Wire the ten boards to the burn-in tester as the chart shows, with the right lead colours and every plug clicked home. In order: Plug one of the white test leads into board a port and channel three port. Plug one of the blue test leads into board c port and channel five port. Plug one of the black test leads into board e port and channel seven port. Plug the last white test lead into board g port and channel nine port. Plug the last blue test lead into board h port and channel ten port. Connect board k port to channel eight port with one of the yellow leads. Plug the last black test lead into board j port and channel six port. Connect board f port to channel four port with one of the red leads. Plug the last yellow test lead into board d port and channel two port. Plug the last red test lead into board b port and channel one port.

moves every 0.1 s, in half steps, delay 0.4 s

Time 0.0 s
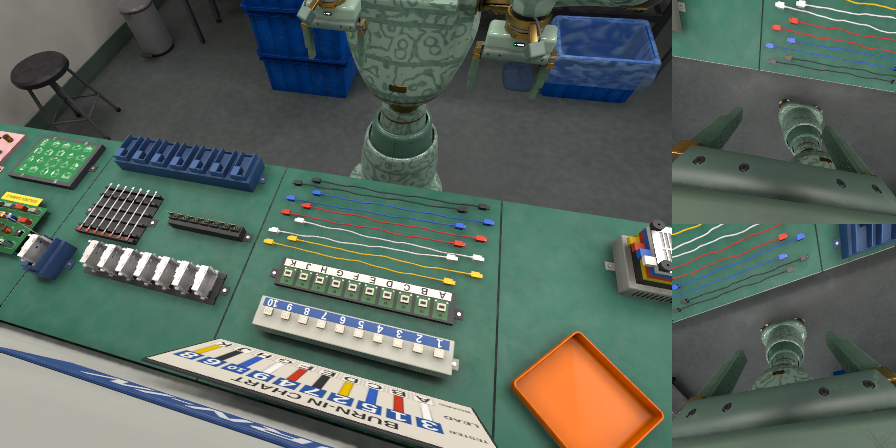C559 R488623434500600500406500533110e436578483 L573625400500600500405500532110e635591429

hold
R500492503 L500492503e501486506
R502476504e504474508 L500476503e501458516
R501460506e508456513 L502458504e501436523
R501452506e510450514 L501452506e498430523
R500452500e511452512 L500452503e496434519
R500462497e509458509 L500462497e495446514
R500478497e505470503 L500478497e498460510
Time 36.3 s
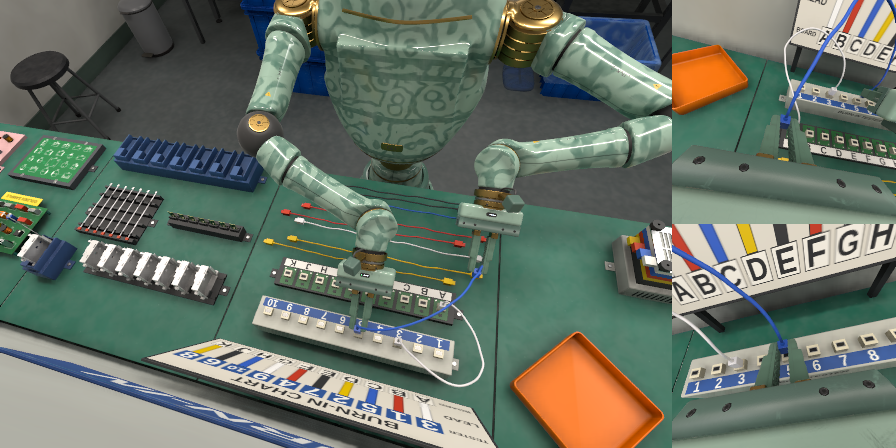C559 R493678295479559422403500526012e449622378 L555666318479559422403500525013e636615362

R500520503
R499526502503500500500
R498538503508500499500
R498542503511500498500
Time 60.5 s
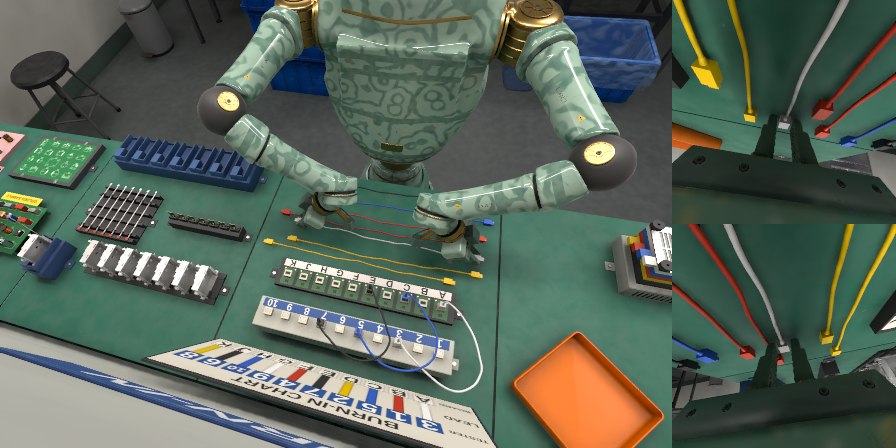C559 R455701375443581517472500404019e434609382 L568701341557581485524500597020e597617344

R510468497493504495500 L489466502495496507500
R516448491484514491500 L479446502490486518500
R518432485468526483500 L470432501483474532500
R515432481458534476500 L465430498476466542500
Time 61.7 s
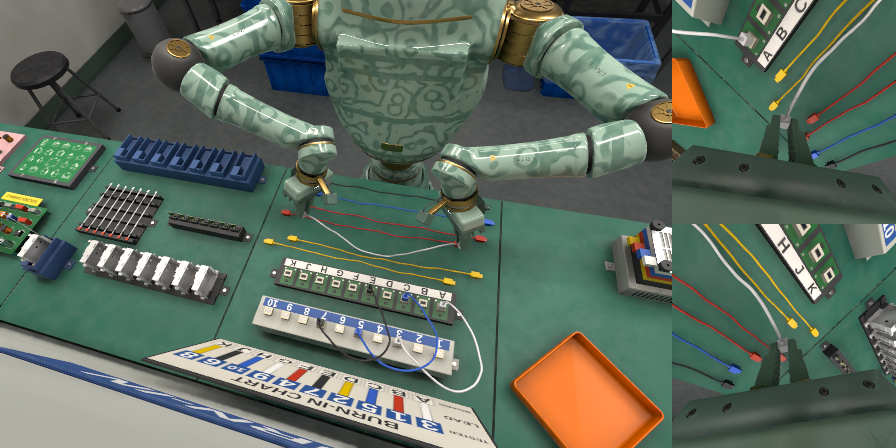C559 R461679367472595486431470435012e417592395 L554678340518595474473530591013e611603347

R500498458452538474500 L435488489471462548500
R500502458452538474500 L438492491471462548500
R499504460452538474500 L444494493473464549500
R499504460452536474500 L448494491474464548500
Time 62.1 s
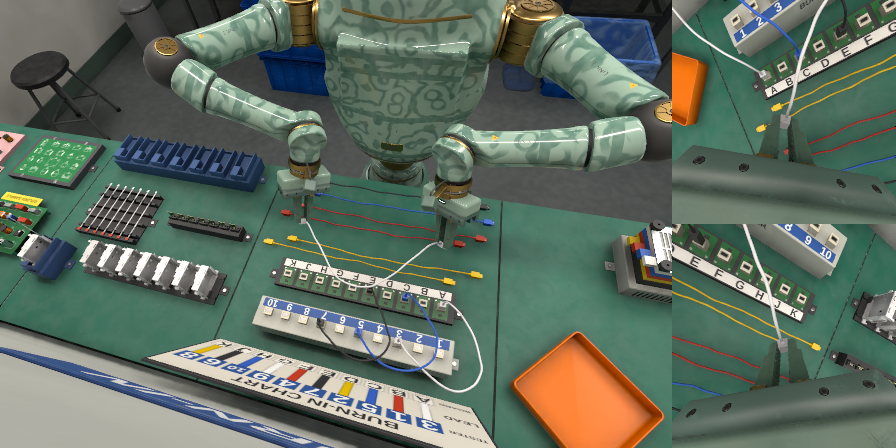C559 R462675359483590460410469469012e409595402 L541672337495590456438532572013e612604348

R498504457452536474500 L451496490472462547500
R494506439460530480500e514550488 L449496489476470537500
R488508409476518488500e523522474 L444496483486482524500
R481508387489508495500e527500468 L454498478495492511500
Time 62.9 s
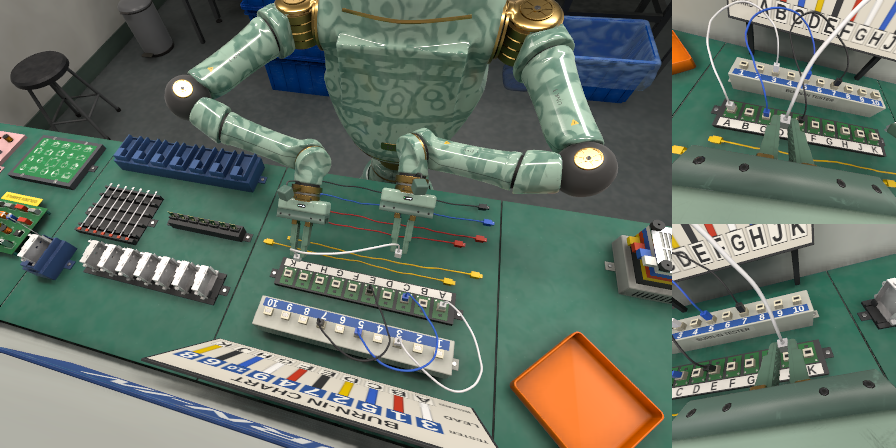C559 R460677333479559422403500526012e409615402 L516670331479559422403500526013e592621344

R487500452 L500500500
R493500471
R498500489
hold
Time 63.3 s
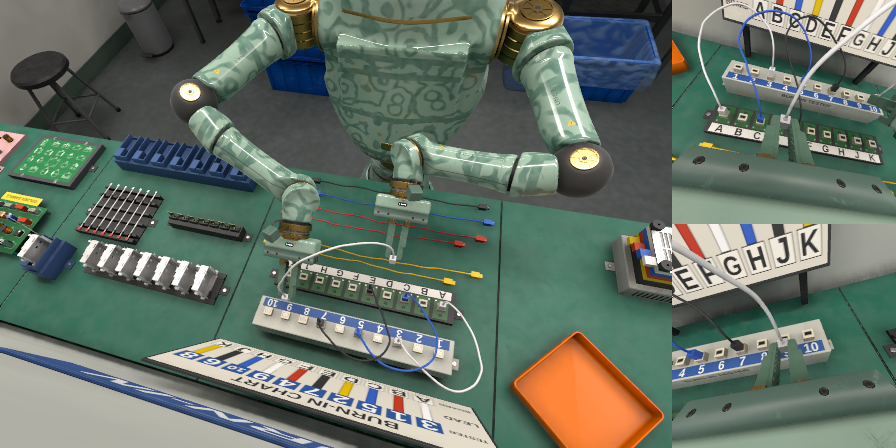C559 R454678311479559422403501526012e415613396 L514670328479559422403500525013e590621344

hold
hold
hold
R500506500
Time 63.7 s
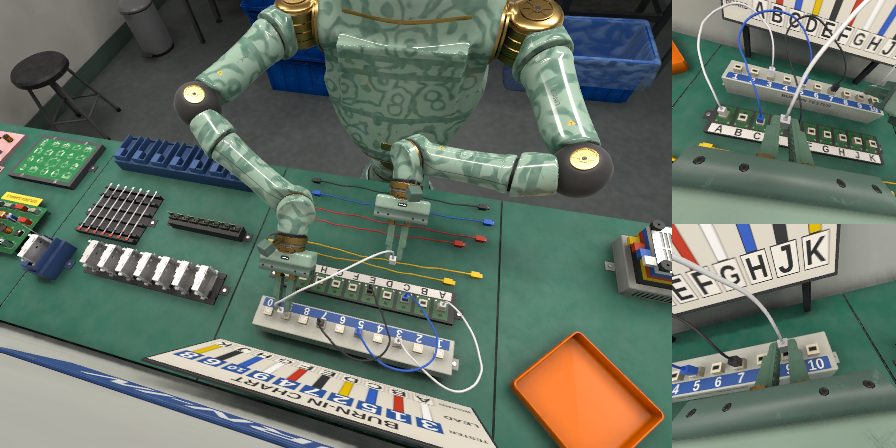C559 R453679306479559422403500526012e417613394 L514670328479559422403500525013e590621344

R502514501
R502516501
R500516500
R499520502
R499526502503500500500
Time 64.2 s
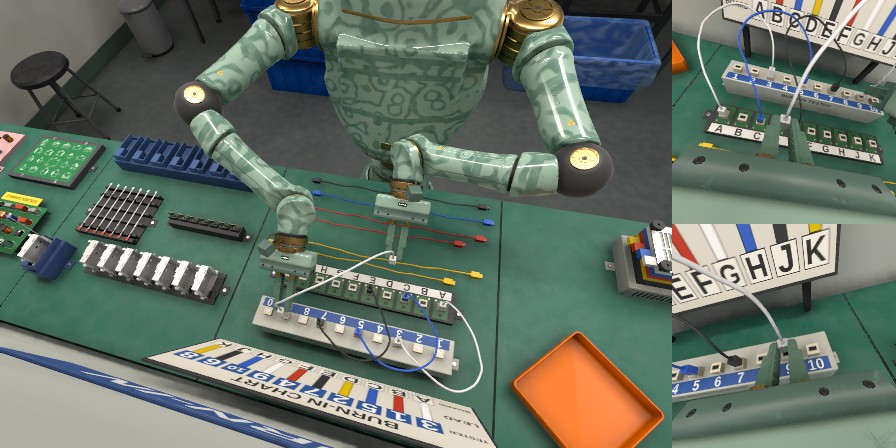C559 R453679306479559422403500526012e418614393 L514670328479559422403500525013e590621344

R498536503508500499500
R497540505511500498500e510506492
R497544505
R497544505512502496500
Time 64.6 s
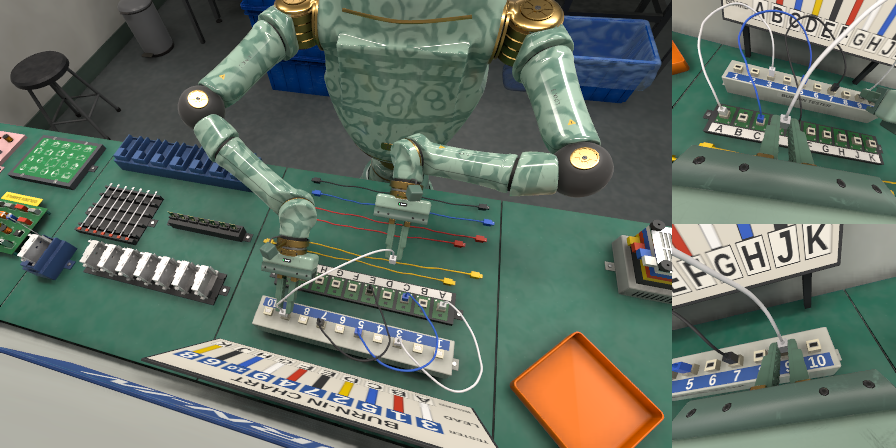C559 R453682306479558421403500525012e418616393 L514670329479559422403500525013e590621344

hold
hold
R498522503506500499500
R499502502500500500500
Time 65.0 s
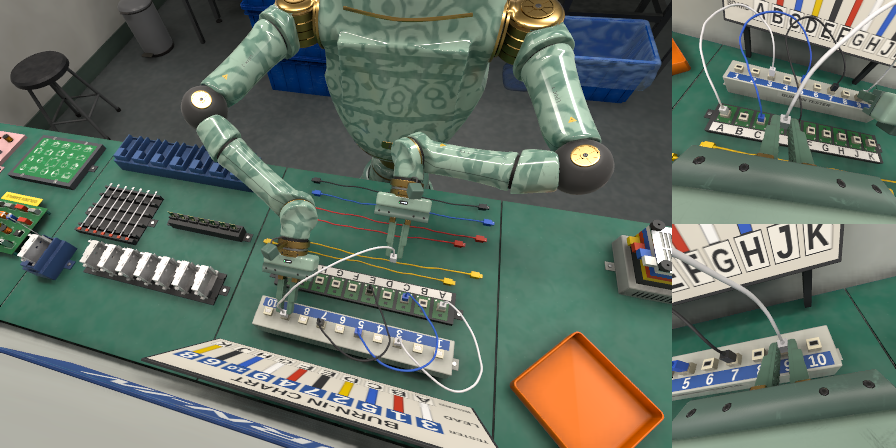C559 R453683306479558421403500525012e419617393 L515670329479558422403500525013e590621344

R500498500
R500496500503500500510
R500496500500500500508
R502496504
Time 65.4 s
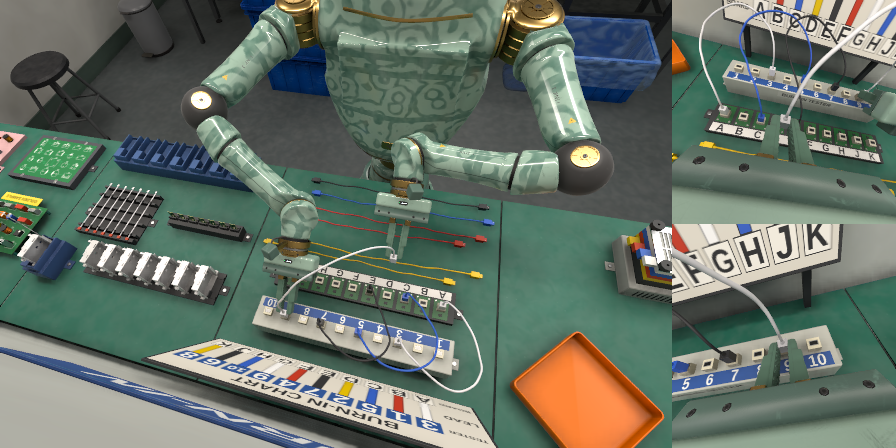C559 R453683306479557421403500526012e418617393 L515670329479559422403500525013e590621344

R506490523
R511480547e481486513
R519476577e472486522
R527478602e469496530
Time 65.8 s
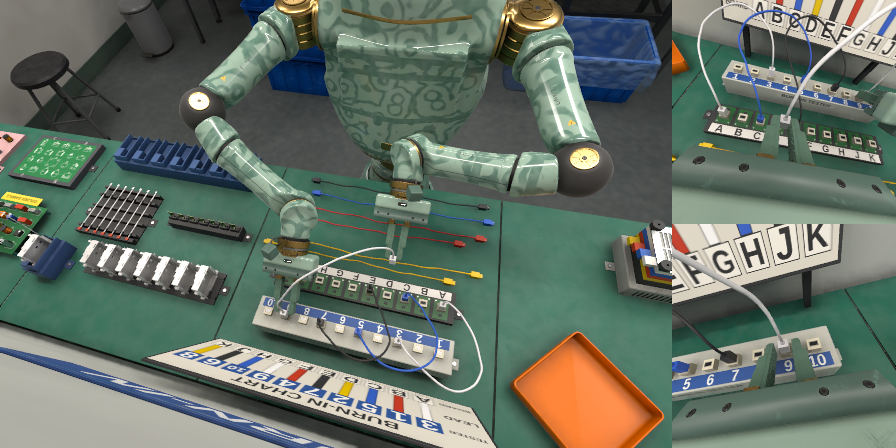C559 R453683306479558421403500526020e418617393 L514670328479559422403500525013e590621344

R530482614e470506533
R526486616e474512530 L495502504
R506484614e470510540 L478506507
R481476604e458500556 L456512511
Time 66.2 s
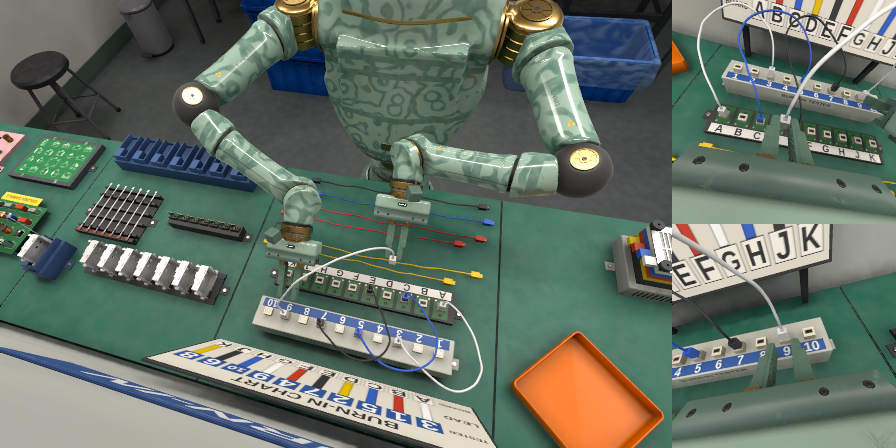C559 R456680316479558421403500525020e414615396 L514670328479559422403500526013e590621344

R442470579e445482581 L429520518
R410464549e434460608 L406528522
R396460527e441456622 L396538515
R401460519e457466621 L400546503
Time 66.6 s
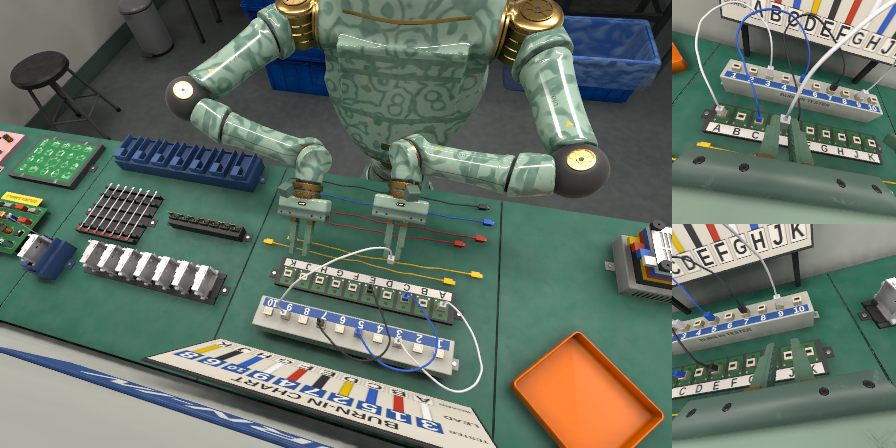C559 R460676340479558421403500525020e407617404 L512671329479559422403500525013e588622344

R428470513499500502500e475482592 L426550487
R457480509e487488557 L451548476
R481490503e493492527 L473540472
R493496500e499500509 L488526475
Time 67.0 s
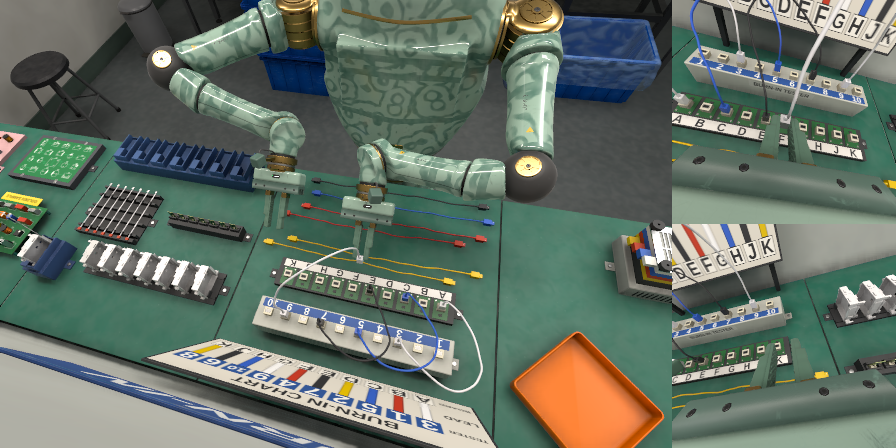C559 R441667353479558421403501525020e393608432 L491678332480559422403500525013e564629348

L498514486
hold
R502498501
hold
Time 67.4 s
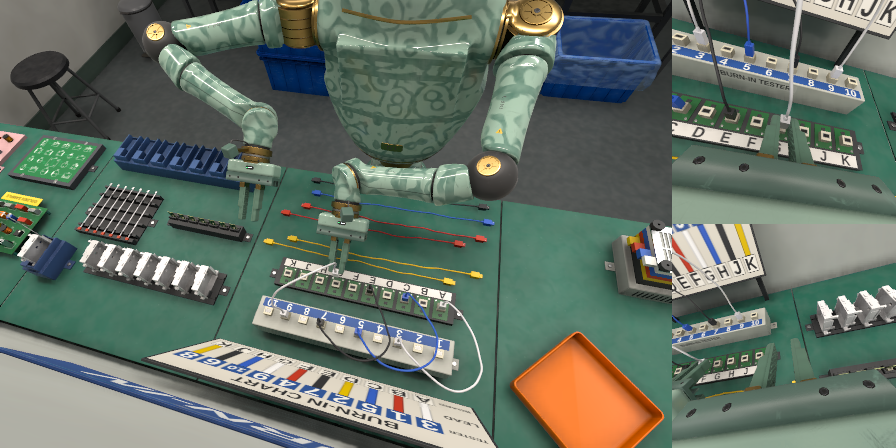C559 R433664354479557421403500525020e391607440 L482688327480559422403500525013e558631351

hold
hold
hold
hold
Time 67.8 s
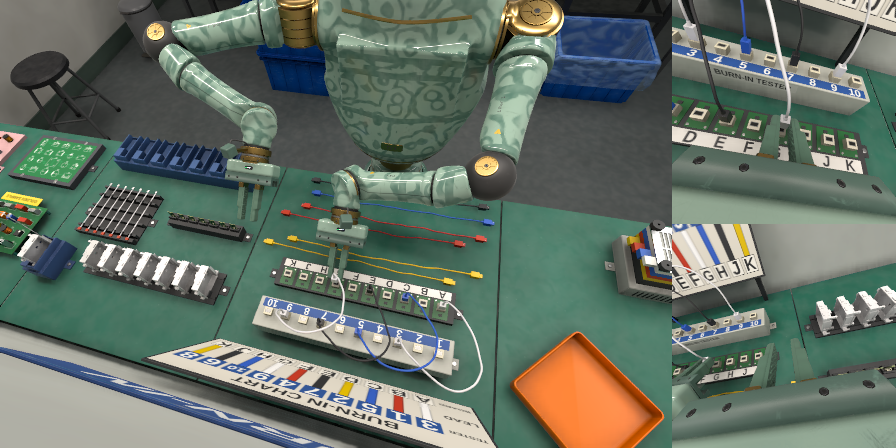C559 R432664354479557421403500526020e391607440 L481689326479559422403500526013e558631351

hold
hold
hold
hold
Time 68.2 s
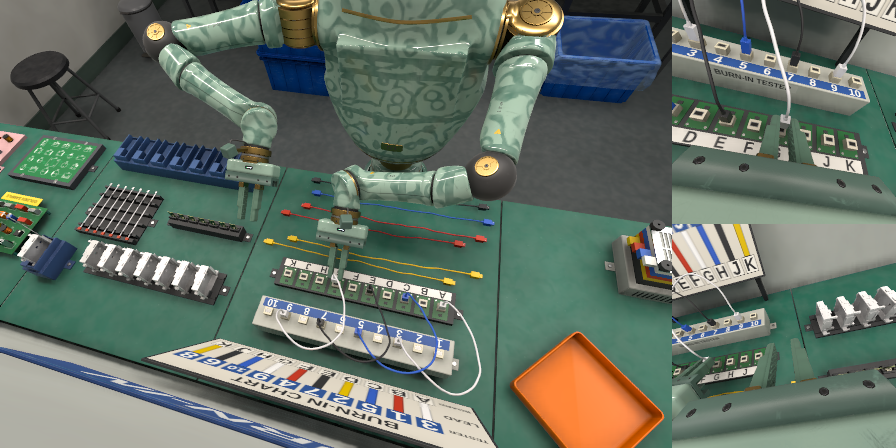C559 R432664354479557421403500526020e391607440 L482689326479559422403500526013e558631351

hold
hold
hold
hold
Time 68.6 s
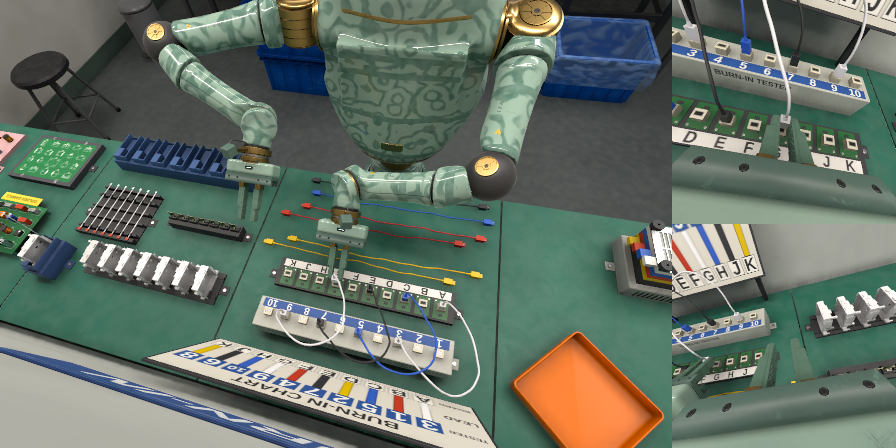C559 R432664354479557421403500526020e391607440 L482689326479559422403500526013e558631351

hold
L500506500
L502514501
L502516501
L502516501
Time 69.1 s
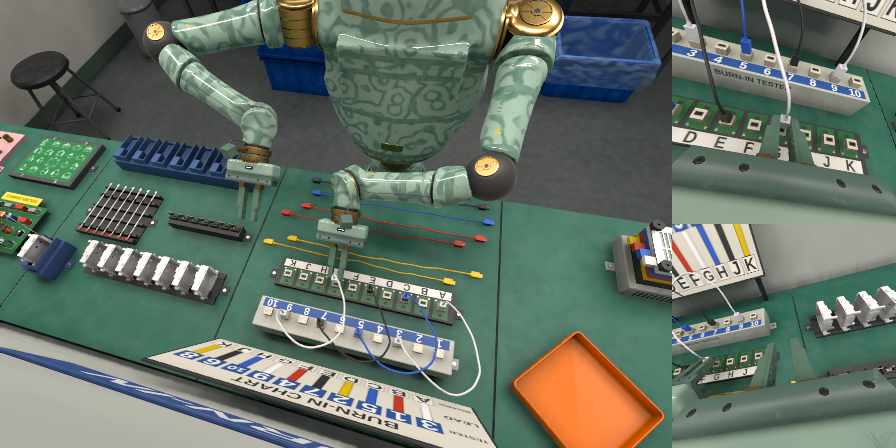C559 R432664354479557421403500526020e391607440 L482689326479559422403500526013e558631351

L502520501501500498500
L502524501504500498500
L504530501507500497500
L506532502510500497500e496504502
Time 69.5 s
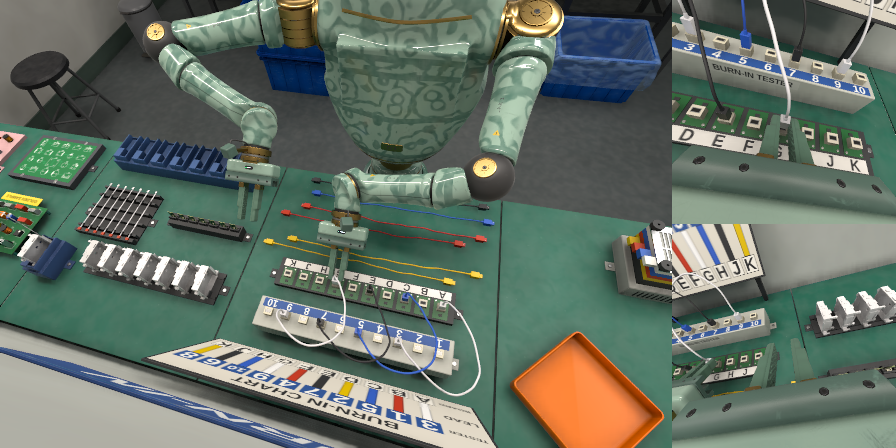C559 R432664354479557421403500526020e391607440 L482692326479559422403500526013e558633352

L506534502
hold
R498502496
hold
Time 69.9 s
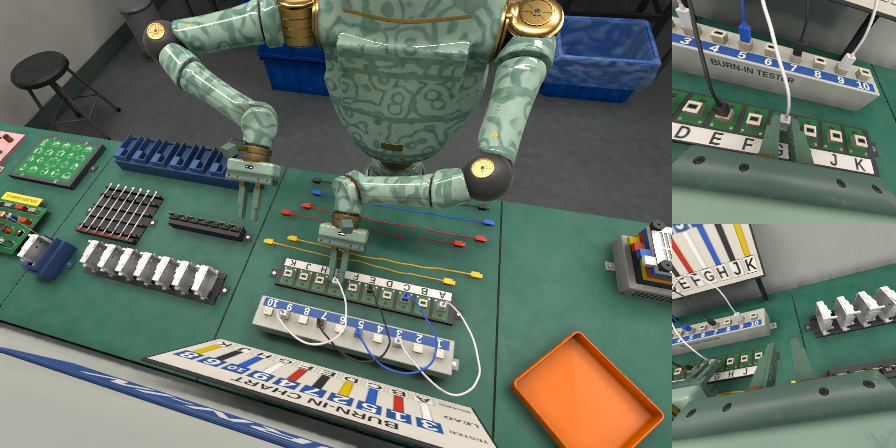C559 R433663355479557421403500526020e391607440 L482694326479558422403500526013e558634353

L506532502
L503516500505500496500
L500500500501500498500
L500498500500500500500
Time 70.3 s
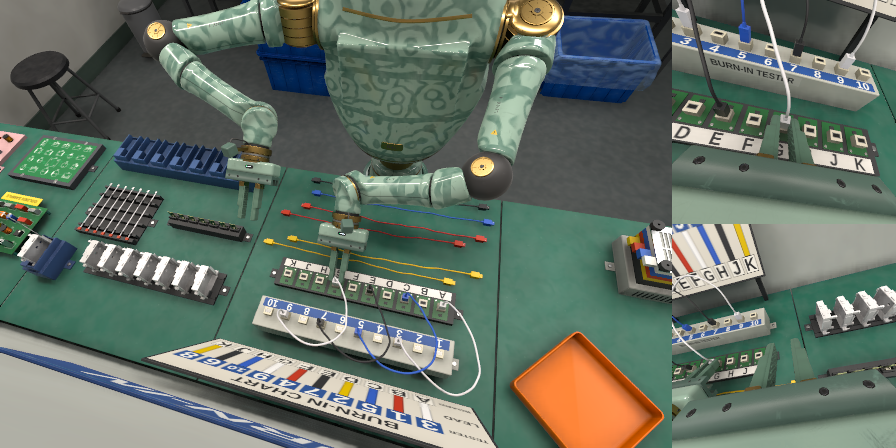C559 R433663355479557421403500526020e391607440 L482694326479558421403500526013e558634353

L500496500500500500510
L500496500500500500508
R500500500502500501500 L502496504
R503508495507496505500 L512488518
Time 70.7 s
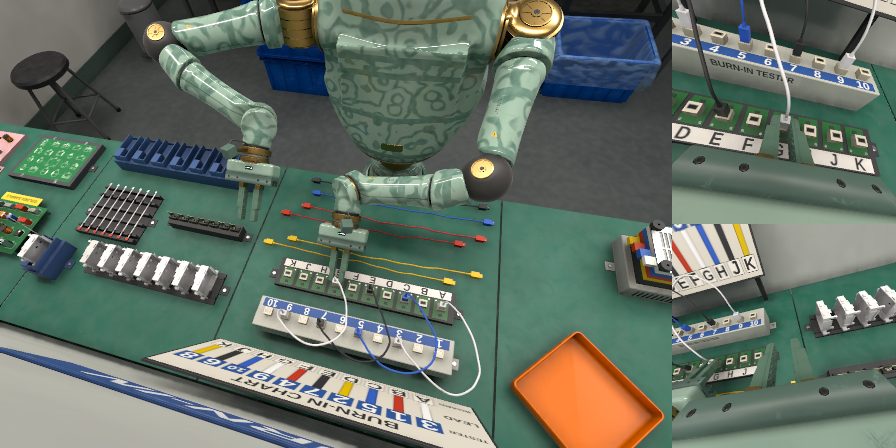C559 R432664354479558421403500525020e391607440 L482694326479558422403500526013e558634352

R509516494513490506500 L524476536e516494491
R519516508527478514500 L540468547502504497500
R527510521538470522500 L555468551505508489500
R534510531543466525500 L569470548513518475500
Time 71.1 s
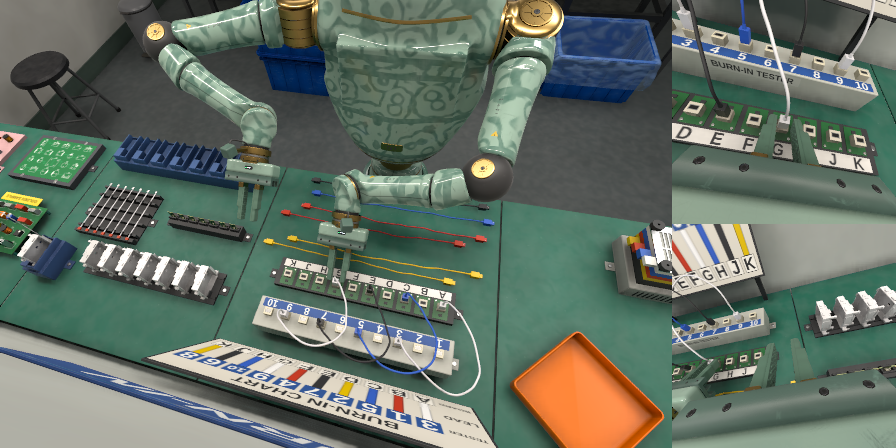C559 R432664354479559422403498524020e391607439 L482692328479559422403500526021e559634352

R538510536543466525500e510476465 L578474545519530462500e557450471
R539510539542468524500 L588480542524534456500e561438472
R540512540540468523505 L596482540525536454505e568438477
R542516541540468523500 L605484539528536453500e575442484
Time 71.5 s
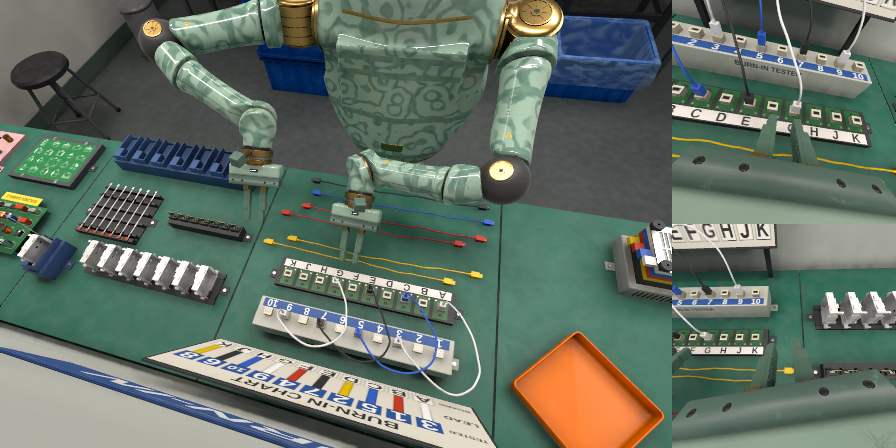C559 R437667356484572433402483506020e392604436 L491686337479562425405505531021e564632350

R542518544540470523500 L613486540526536452500e577448491
R542518544538470522500 L620488538526536452500
R542522544538470522500 L622492534525534454500
R542524549540470523500 L623496530525534454500
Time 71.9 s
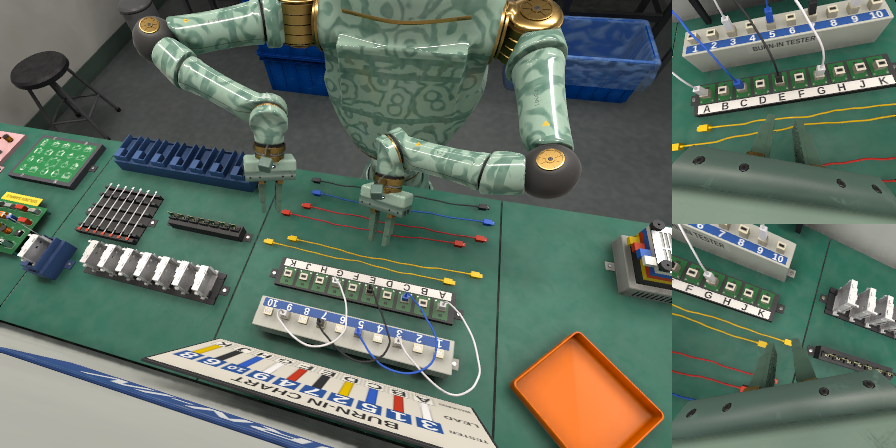C559 R445669365484587453408469474025e395598427 L511682346484580442421525556026e578621344

R542526551541470521500 L623500527526536452500
R539526556541470521500 L615504527527536451500
R533526557538470522500 L605508527527536451500
R528526558540468523500 L594514526527536451500e527500507
